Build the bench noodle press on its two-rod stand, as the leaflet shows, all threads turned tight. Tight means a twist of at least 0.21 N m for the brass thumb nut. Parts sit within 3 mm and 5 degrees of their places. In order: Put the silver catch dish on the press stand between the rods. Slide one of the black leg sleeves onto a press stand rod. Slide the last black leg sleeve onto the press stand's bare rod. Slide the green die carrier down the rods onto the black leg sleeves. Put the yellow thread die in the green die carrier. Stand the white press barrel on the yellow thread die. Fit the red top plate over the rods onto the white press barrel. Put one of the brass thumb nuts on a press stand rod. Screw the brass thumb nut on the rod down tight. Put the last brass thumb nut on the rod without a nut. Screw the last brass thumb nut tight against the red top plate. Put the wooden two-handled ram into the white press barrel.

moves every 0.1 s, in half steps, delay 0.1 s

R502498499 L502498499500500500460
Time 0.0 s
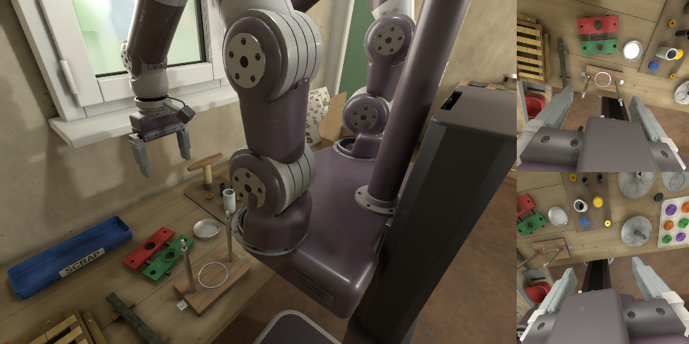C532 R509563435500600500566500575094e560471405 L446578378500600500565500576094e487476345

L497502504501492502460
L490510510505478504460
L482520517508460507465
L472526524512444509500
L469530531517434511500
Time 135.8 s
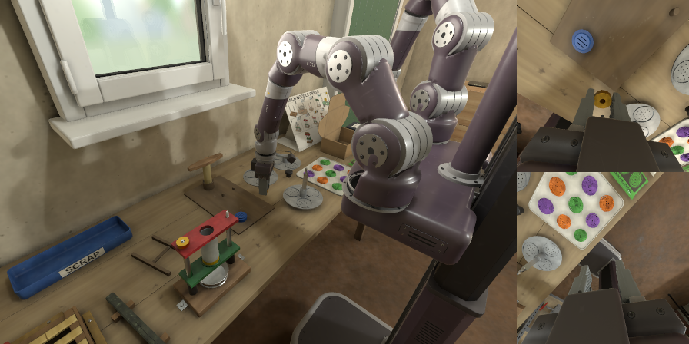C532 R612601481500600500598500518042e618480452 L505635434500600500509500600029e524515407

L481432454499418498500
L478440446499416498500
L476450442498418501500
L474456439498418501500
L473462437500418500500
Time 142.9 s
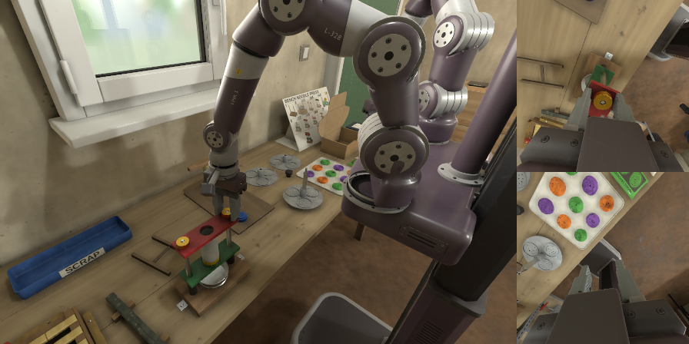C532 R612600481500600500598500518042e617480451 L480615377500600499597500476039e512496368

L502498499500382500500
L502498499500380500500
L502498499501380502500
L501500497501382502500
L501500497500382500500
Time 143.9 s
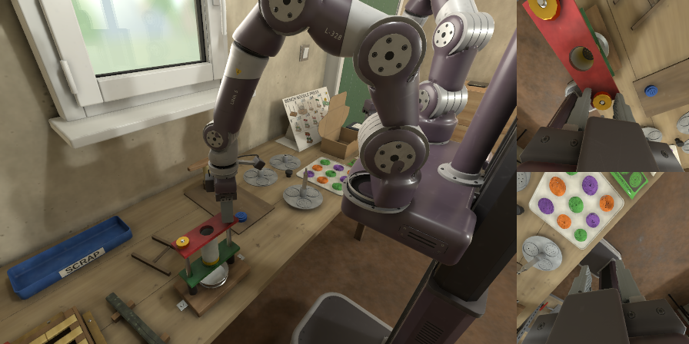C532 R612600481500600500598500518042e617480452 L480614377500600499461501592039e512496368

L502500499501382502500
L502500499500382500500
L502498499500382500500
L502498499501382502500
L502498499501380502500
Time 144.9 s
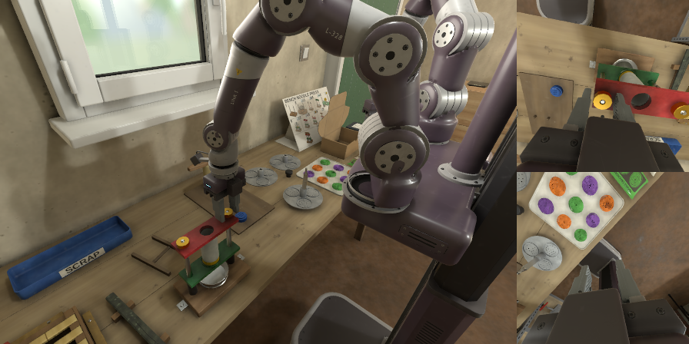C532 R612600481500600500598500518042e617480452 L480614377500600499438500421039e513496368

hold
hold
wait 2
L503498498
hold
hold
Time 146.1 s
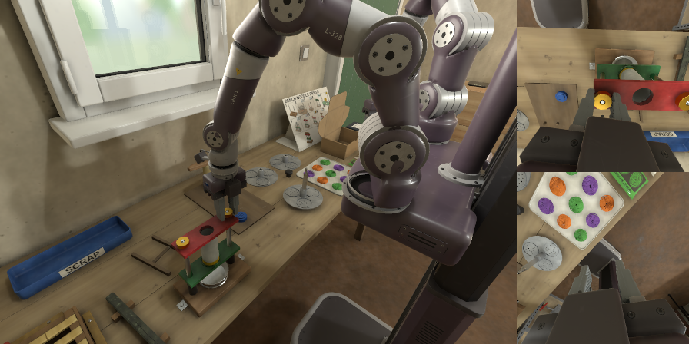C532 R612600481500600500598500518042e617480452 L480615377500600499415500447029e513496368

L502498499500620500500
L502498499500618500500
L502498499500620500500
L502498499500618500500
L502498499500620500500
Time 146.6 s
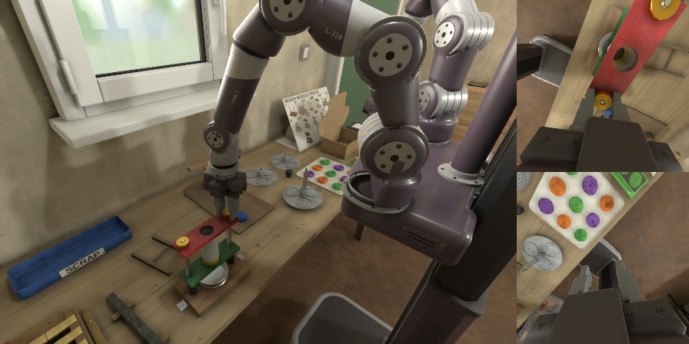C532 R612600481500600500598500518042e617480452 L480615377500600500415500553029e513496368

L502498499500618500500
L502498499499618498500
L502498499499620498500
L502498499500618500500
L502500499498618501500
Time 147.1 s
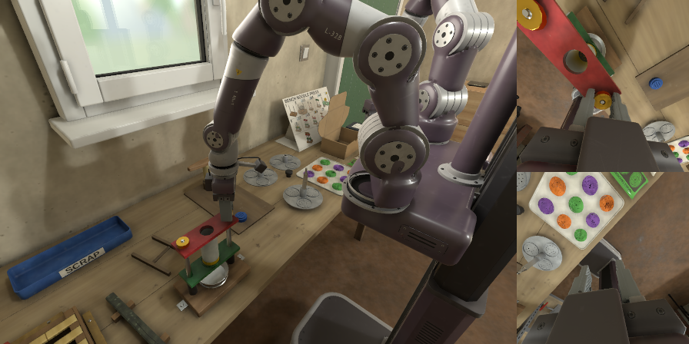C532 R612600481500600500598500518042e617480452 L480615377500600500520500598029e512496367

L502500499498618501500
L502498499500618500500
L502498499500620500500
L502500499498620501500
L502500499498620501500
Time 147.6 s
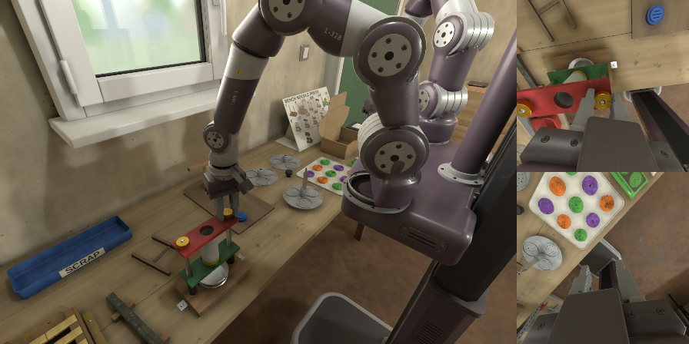C532 R612600481500600500598500518042e617480452 L480615377500600500593500536029e512496367

L502500499500618500500
L502500499500618500500
L502500499498618501500
L502500499500618500500
L502500499500618500500
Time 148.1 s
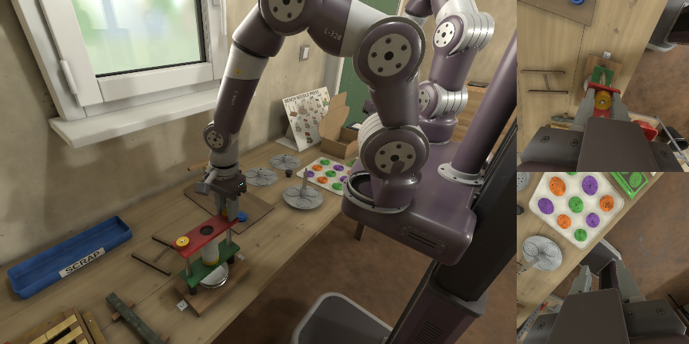C532 R612600481500600500598500518042e617480452 L480615377500600499574500433029e512496368

L502500499500618500500
L502500499500610500500
L502498499500570500500
hold
hold
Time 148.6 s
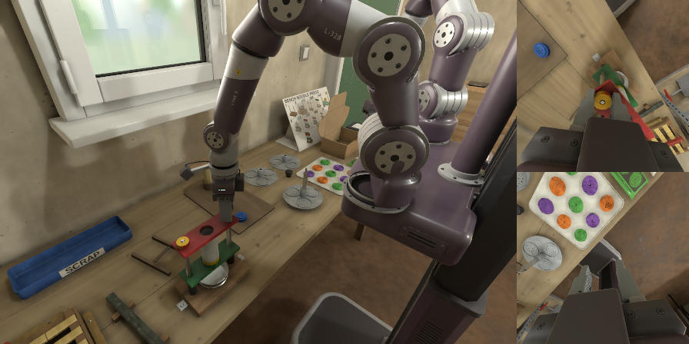C532 R612600481500600500598500518042e617480452 L480615377500600500498500400029e512496368

hold
L502498499500452500511
L502498499500402500500
L502498499500382500500
L502500499500380500500
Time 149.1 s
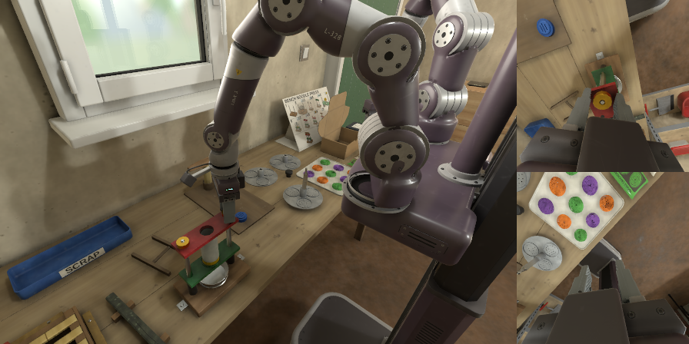C532 R612600481500600500598500518042e617480452 L480615377500600500551500414040e512496368

L502500499500380500500
L502498499500382500500
L502498499500382500500
L502498499500382500500
L502498499500380500500
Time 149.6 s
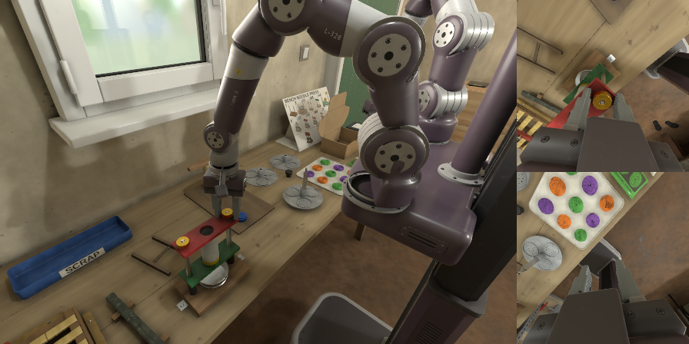C532 R612600481500600500598500518042e617480452 L480615377500600500600500508040e512496368

L502498499500380500500
L502500499500382500500
L502500499500382500500
L502498499500380500500
L502498499501380502500
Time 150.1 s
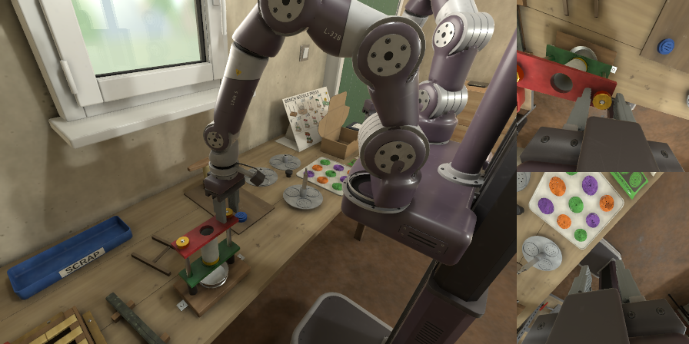C532 R612600481500600500598500518042e617480452 L480615377500600499547500588040e512496368

L500498500501382502500
L502498499500382500500
L502498499500382500500
L502500499501382502500
L502498499501382502500
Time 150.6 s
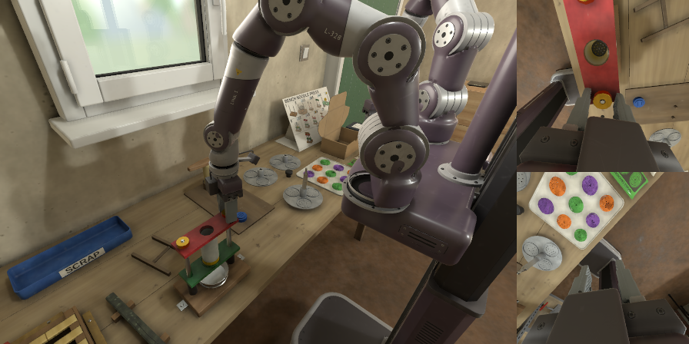C532 R612600481500600500598500518042e617480452 L480615377500600499442501581040e512496368

L502498499500382500500
L502498499500380500500
L502500499501382502500
L499498498501382502500
L501498497501382502500
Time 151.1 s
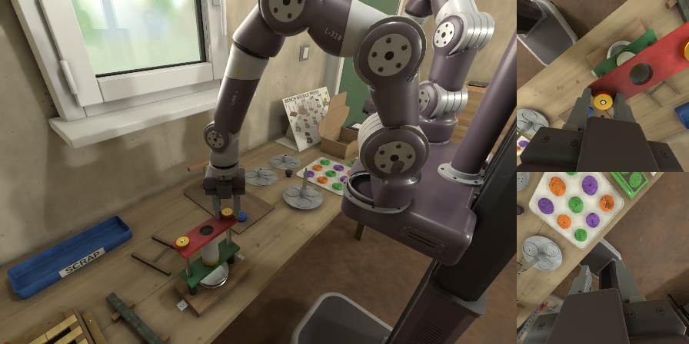C532 R612600481500600500598500518042e617480452 L480615377500600499403500474040e512496368

L502498499500380500500
L502498499500390500500
L500498500501432502500
L502500499501474502500
hold
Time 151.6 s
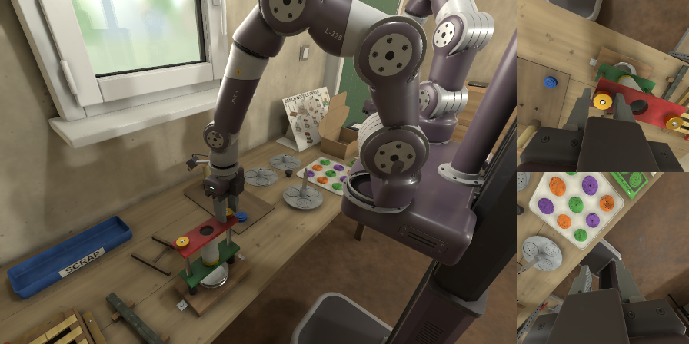C532 R612600481500600500598500518042e617480452 L480615377500600500447500415040e512496368

L502498499
L502498499500508500461
L502498499500550500500
L502498499500594500500
L502498499499616498500
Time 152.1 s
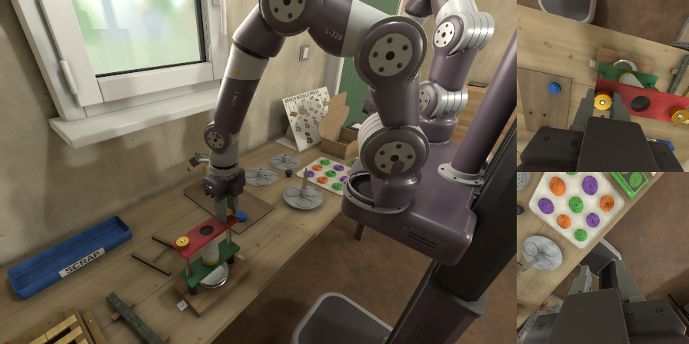C532 R612600481500600500598500518042e617480452 L480615377500600500428500430029e513496368

L502498499499618498500
L502498499500618500500
L502498499500618500500
L503498501500618500500
L503498501500618500500
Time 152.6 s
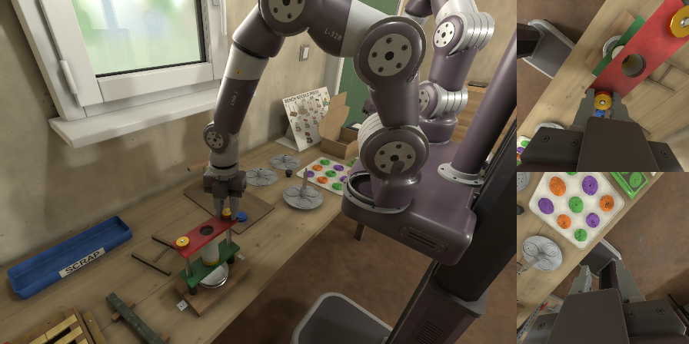C532 R612600481500600500598500518042e617480452 L480615377500600499405500532029e512496368

L503498501500620500500
L502498499500618500500
L502498499499620498500
L502498499500620500500
L502498499500620500500
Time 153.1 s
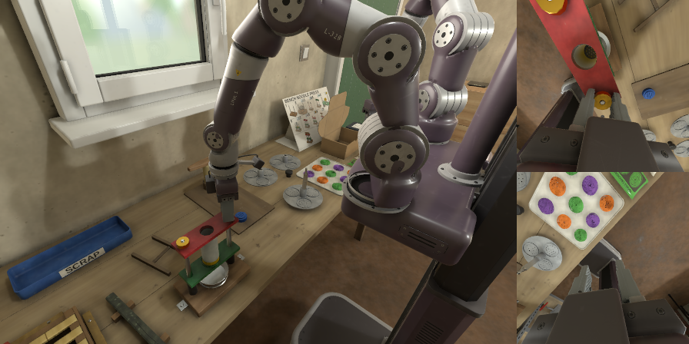C532 R612600481500600500598500518042e617480452 L480615377500600500487500599029e512496368

L502498499498618501500
L502498499500620500500
L502498499499620498500
L502498499498618501500
L502498499500618500500
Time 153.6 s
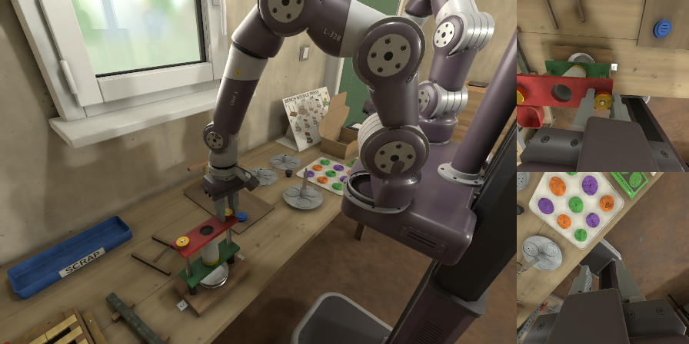C532 R612600481500600500598500518042e618480452 L480615377500600500583500556029e512496368

L502498499500618500500
L502498499500620500500
L502498499500618500500
L502498499500618500500
L502498499500618500500
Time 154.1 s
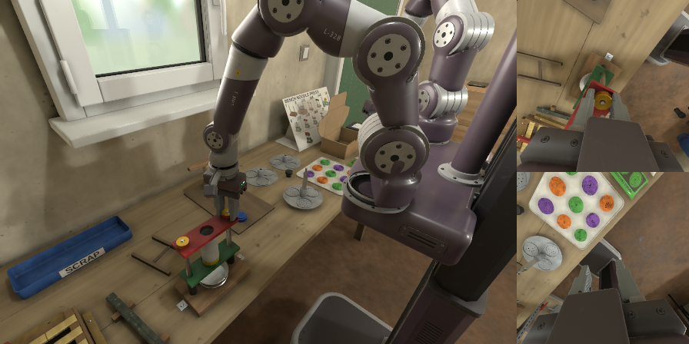C532 R612600481500600500598500518042e617480452 L480615377500600500581500442029e512496368

L502498499500620500500
L502498499500620500500
L502498499500610500500
L502498499500570500500
hold
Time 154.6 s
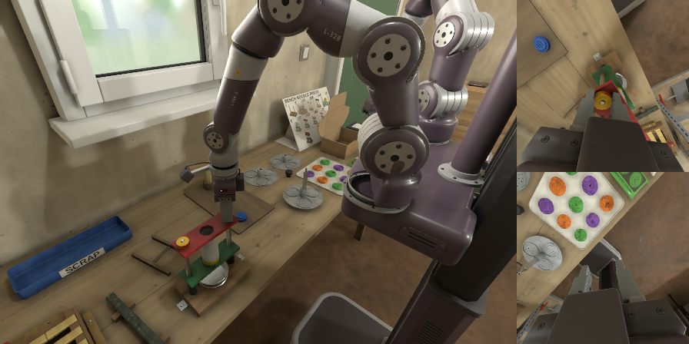C532 R612600481500600500598500518042e617480452 L480615377500600500499500400029e512496368

hold
hold
L502498499500452500511
L502498499500402500500
L502498499500382500500
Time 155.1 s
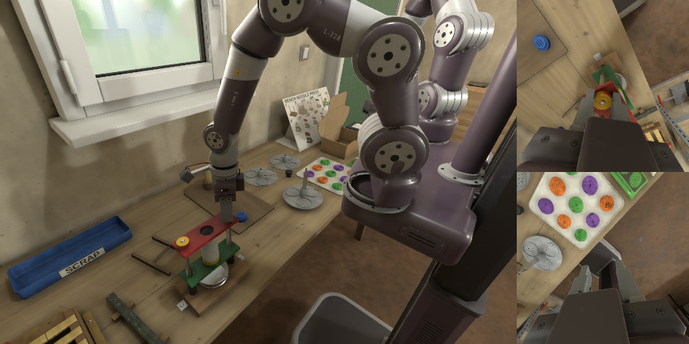C532 R612600481500600500598500518042e617480452 L480615377500600500521500402039e512496368

L502500499500380500500
L502500499500380500500
L502498499500380500500
L502498499500382500500
L502498499500382500500
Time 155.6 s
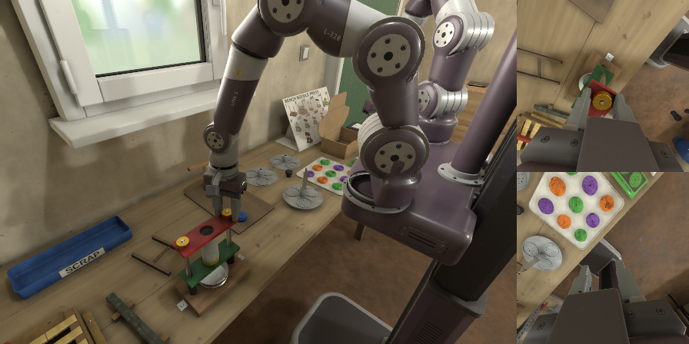C532 R612600481500600500598500518042e617480452 L480615377500600500599500487040e512496368

L502498499500382500500
L502498499500380500500
L502500499500380500500
L502500499500382500500
L502498499500382500500
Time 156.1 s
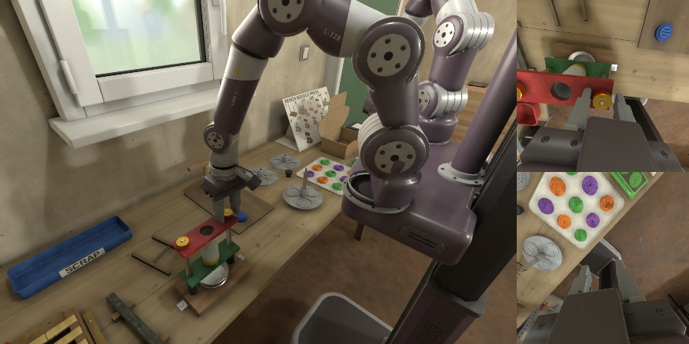C532 R612600481500600500598500518042e617480452 L480615377500600500556500583040e512496368

L502498499500382500500
L502498499501382502500
L502498499501382502500
L502498499500382500500
L500498500500382500500
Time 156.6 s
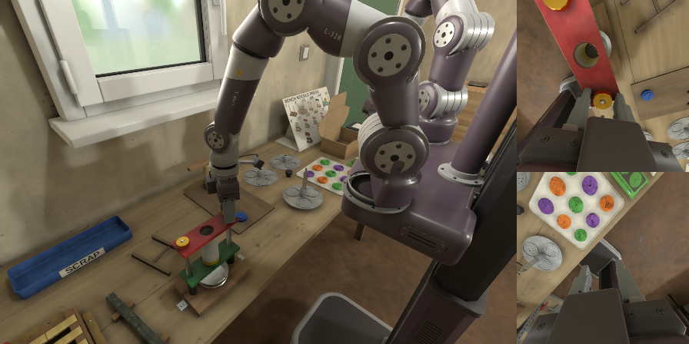C532 R612600481500600500598500518042e617480452 L480615377500600499462500592040e512496368

L500498500500380500500
L502500499501382502500
L501500497501382502500
L501498497501382502500
L502498499500382500500
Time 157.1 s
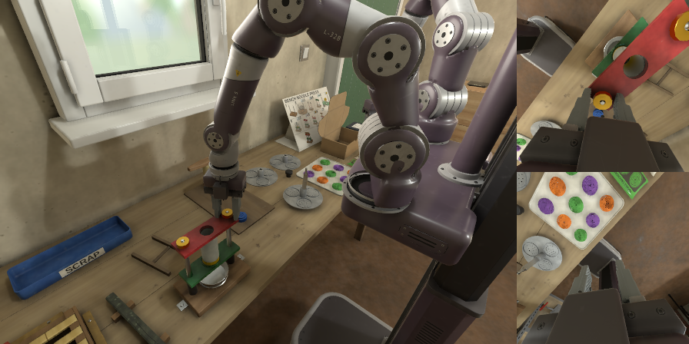C532 R612600481500600500598500518042e617480452 L480615377500600499400500506040e512496368

L502498499500382500500
L502498499501382502500
L502498499501390502500
L502498499500430500500
L502498499500476500500
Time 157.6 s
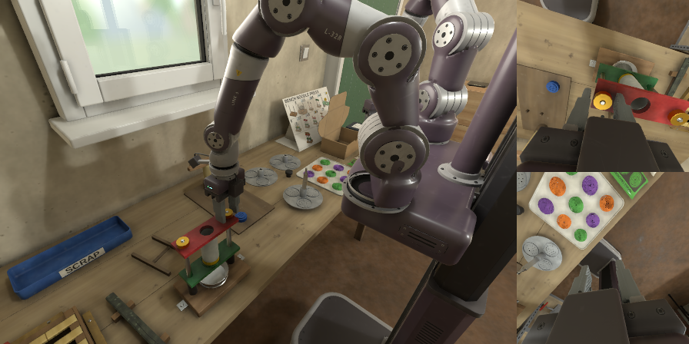C532 R612600481500600500598500518042e617480452 L480615377500600500444500417040e512496368

hold
hold
L502500499500550500461
L502500499500598500500
L502498499500616500500
